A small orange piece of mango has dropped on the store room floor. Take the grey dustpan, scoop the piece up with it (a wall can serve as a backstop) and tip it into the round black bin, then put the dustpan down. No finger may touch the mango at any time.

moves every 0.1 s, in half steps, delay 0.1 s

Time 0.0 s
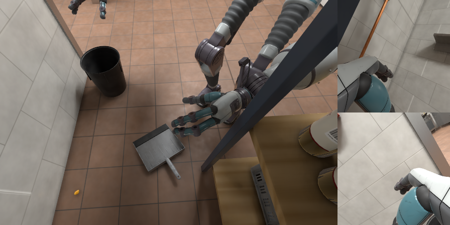C560 R410597429469533411405494530119t521486652i530630654m506630655e540533522 L509606311407537508525543587119t521513652i530370654m506370654e663570378

hold
R501502492503498504500t500503501i500497501m500496500 L505498507498502498500
R501504480505496507500t500507501i500493501m500493500 L515494520495506497500
R503506463508494513500t500510501i500490501m500490500 L529492534493508493500
R503508449510492517500t500511500i500490500m500490500 L539490545491512491500
R505512437513490522500t500510500i500491500m500489500 L544488550488514490500
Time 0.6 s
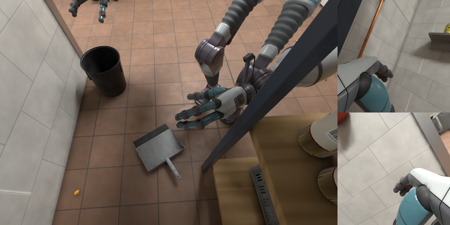C560 R411598424470535411405486527105t522495653i530620655m506621654e539536520 L514605317409541511530545584119t521513652i530370654m506370654e668567377

R506512426516486526500t500510500i500490500m500489500 L548488552486516488500
R509514420518486528500t500510500i500490500m500489500 L554488551486516488500
R509514420518486530500t500511500i500490500m500489500 L555486547486516488500
R513516423518484530500t500511500i500490500m500489500 L557488542486516488500
R512516426518484530500t500511500i500489500m500489500 L560488540484516488500
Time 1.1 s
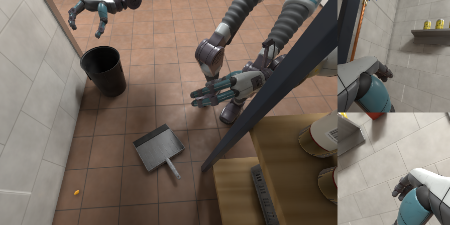C560 R413602404470542414409460512072t521512653i530604655m506604655e537547510 L528602330416552516546551573119t521514652i530370654m506370654e685556373

R514514427518484530500t500508500i500496500m500495500 L563490533482516488500
R516514427518484530500t500502500i500496500m500496500 L566492527482516488500
R516514431518484528500t500502500i500497500 L569494516482514488500
R517516433518484528500i500496500 L572496508482512488500
R519516435518484530500t501511499i500491499m500495499 L573498500482510490500
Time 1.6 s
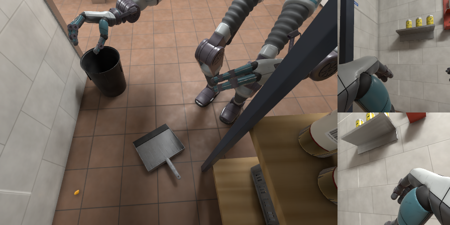C560 R416606385470548418423437491054t522520653i530595655m506595655e530555503 L546600336425564517561556557119t521514652i530370654m506370654e702541366

R521516436518484530500t499500500i500499500m500499500 L574498493483508494500
R522514440518484528500t500499500i500502500m500501500 L573500487483504496500
R522514442518484528500 L570502482483500496500
R524516442518482528500 L570504480484498498500e520456542
R524516444518482530500t500499500 L572504478486496502500
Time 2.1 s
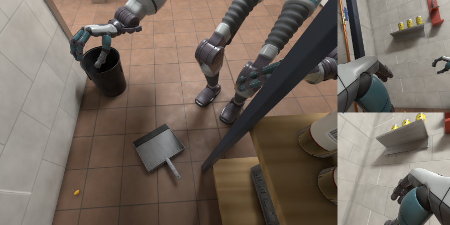C560 R421610369467554422445422469051t521522653i530594655m506594654e524559496 L565600333429570509566561545119t521514652i530370654m506370654e713525365

R525514448518484530500 L572504478486492504500
R529514449518484528500 L572504480487490506500
R529514451518482528500 L575506485489488508500
R530514453520482527500 L575504489490486512500
R530516455520484527500 L574502495490482514500
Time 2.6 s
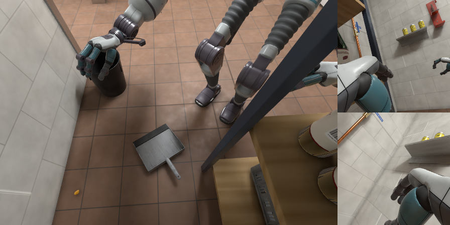C560 R428614355463557427473418449052t521522653i530594655m506594654e517562492 L584601327425567496559569542119t521514652i530370654m506370654e716515380

R530514457518484530500 L571502502490482514500
R532514459518482528500 L560502508494484511500
R533514461518482528500 L546502508495486511500
R533514463518482528500 L527502504
R535516465518482528500 L510502503499496504500
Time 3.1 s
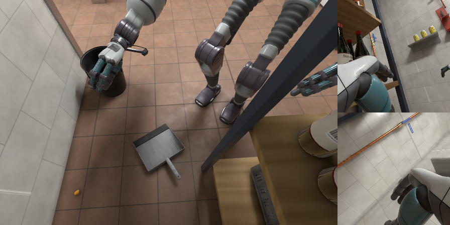C560 R436618344457559432503425433052t521522653i530594655m506594654e510562490 L600600327420557481546577544119t521514652i530370654m506370654e712511399

R536514467518482528500
R536514471520482527500
R534514473520482527500
R534512473518482528500
R535512475518482528500
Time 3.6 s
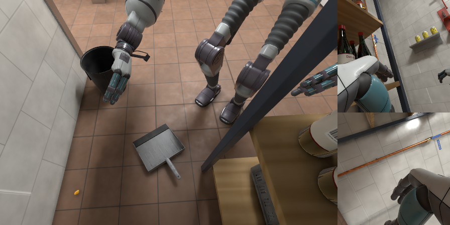C560 R445622336452559435532443424052t521522653i530594655m506594654e501561488 L600600327420556481544578544119t521514652i530370654m506370654e711512400

R535512477520482525500
R536514481520482525500
R534512481520482527500
R534510481520482527500
R530508482520480527500
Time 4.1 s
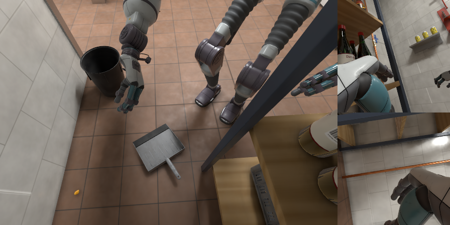C560 R454625330446557438555468423052t521522653i530594655m506594654e488557486 L600600327420556481544578544119t521514652i530370654m506370654e711512400

R530510484520480525500
R526508486520482525500
R524506486520482525500
R520504485520480523500
R512504488519482521500
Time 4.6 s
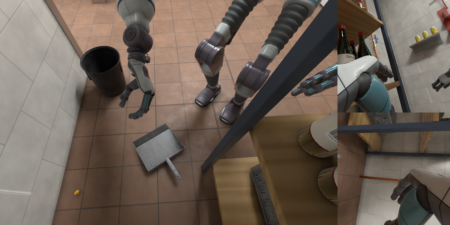C560 R461627325442554439571497430052t521522653i530594655m506594654e466549480 L600600327420556481544578544119t521514652i530370654m506370654e711512400

R505502489517484520500
R503500492514488514500
R501500492512492510500
R499500494507494505500
hold
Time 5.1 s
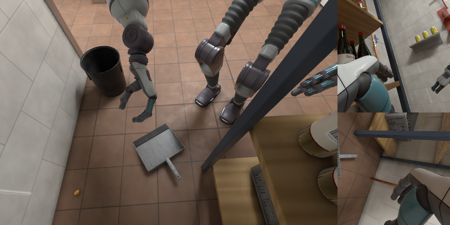C560 R463628323441553439577517439052t521522653i530594655m506595654e448539468 L600600327420557481544578544119t521514652i530370654m506370654e711512400

R500500500
hold
hold
R500504500 L500502500
R500512500e502512500 L500510500e502506498
R502522502e505526503 L500520502e503514492
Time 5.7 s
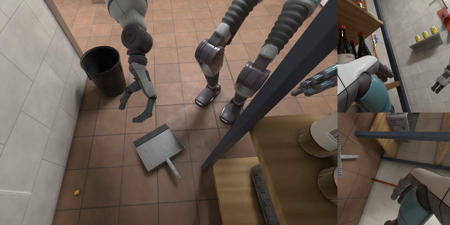C560 R463628323441553439578517440052t521522653i530594655m506594654e446538467 L600600327420556481544578544119t521514652i530370654m506370654e711512400

R502532502e507538505 L500532502e504522487
R502540502e509546505 L500540500502500500500e502530488
R502552502502500500500e511554505 L502548500e500536486
R500556500e513558504 L502554500e498540486
R500552500e508554503 L500552500e498540486
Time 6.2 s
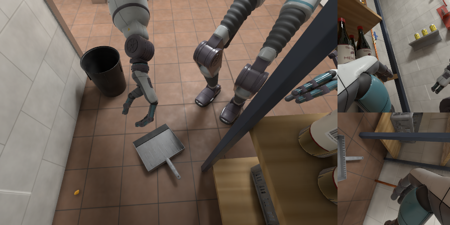C560 R463639323442554440578517440052t521522653i530594655m506595654e448548468 L601611328420557481545578545119t521514652i530370654m506370654e711518397

R500546500e505548503 L500546500e498536488
R502542500e503546504 L500542500e499534490
R500544500e503548504 L500544500500500498500e497534492
R500546500e503550504 L500546500e497536492
R500546500e503550504 L500546500e497538490
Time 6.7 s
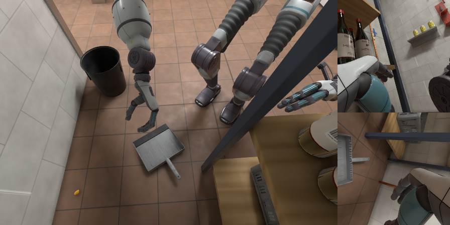C560 R463652323442554440578518440052t521522653i530594655m506594654e450562468 L601623328420557481545577545119t521514652i530370654m506370654e710529394

R500542500e500548502 L500542500e497536490
R500542500e500546502 L500542500e497536490
R500540500e500546502 L498540500e497534490
R500542500e500546502 L498542500e497536490
R500540500e498546502 L500540500e497534490
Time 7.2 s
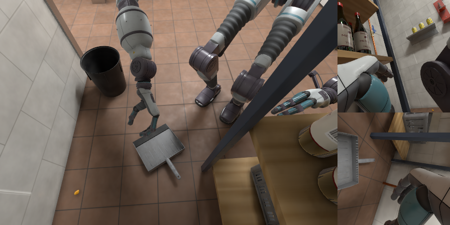C560 R463663323442554440578517440052t521522653i530594655m506595654e450574469 L601635328420558481545577545119t521514652i530370654m506370654e709538392

R498542498e500548502 L500542500e497536490
R500542498e500548502 L500542498e497536490
R500538498e498546502 L500540498e495536491
R500540500e501546504 L500542500e496536488
R498540500e501546504 L500540500e496534488
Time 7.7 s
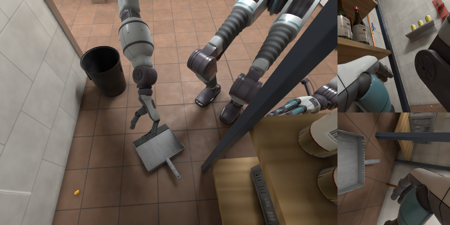C560 R463674323442554439578518440052t521522653i530594655m506594654e449586469 L600646327420557481545577545119t521514652i530370654m506370654e708547390

R498538498e501546504 L500540500e496536488
R500536498e501546504 L500538498e496534488
R500532500498500500500e499542504 L500534500e496530488
R500522500e499534504 L500524500498500502500e499522490
R498512500e501520504 L500514500e501514492
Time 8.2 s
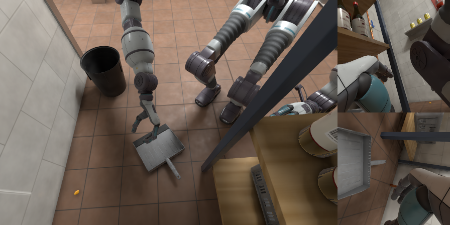C560 R463683323441554439578517440052t521522653i530594655m506594654e449598470 L600655327420557481545577544119t521514652i530370654m506370654e707556387

R500502498
hold
hold
hold
hold
R502512500500494502500
